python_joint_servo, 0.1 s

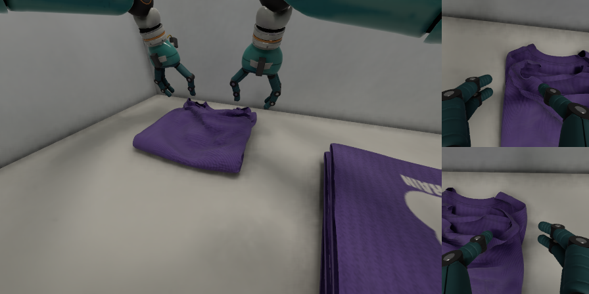R joints 76 15 -45 59 44 -83 142, 630 -3 90, 35 7 -94, -5 -99 -9, 71, tips 0 -45 145, 12 44 147, -12 44 147. L joints 74 42 -52 56 -108 71 -75, 672 238 88, 31 -14 -94, -18 -98 8, 72, tips 0 45 146, 12 -44 147, -12 -44 147. Torso joints 480. Base. Head 10 38. Camera 193 15 246, 78 14 -62, 17 -99 0
right.servo_j([1.334, 0.266, -0.790, 1.033, 0.767, -1.451, 2.477])
right.gripper.move(0.071)
right.move_thumb(0.000, -0.045, 0.145)
right.move_index(0.012, 0.044, 0.147)
right.move_middle(-0.012, 0.044, 0.147)
left.servo_j([1.292, 0.741, -0.909, 0.977, -1.890, 1.239, -1.306])
left.gripper.move(0.072)
left.move_thumb(0.000, 0.045, 0.146)
left.move_index(0.012, -0.044, 0.147)
left.move_middle(-0.012, -0.044, 0.147)
torso.move(0.480)
base.move(0.000, 0.000, 0.000)
head.move(0.173, 0.665)

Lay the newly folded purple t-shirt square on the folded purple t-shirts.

right.servo_j([1.319, 0.276, -0.777, 1.040, 0.777, -1.435, 2.470])
right.gripper.move(0.064)
right.move_thumb(0.000, -0.039, 0.145)
right.move_index(0.012, 0.040, 0.147)
right.move_middle(-0.012, 0.039, 0.147)
left.servo_j([1.291, 0.732, -0.899, 0.942, -1.868, 1.231, -1.345])
left.gripper.move(0.065)
left.move_thumb(0.000, 0.039, 0.145)
left.move_index(0.012, -0.039, 0.147)
left.move_middle(-0.012, -0.039, 0.147)
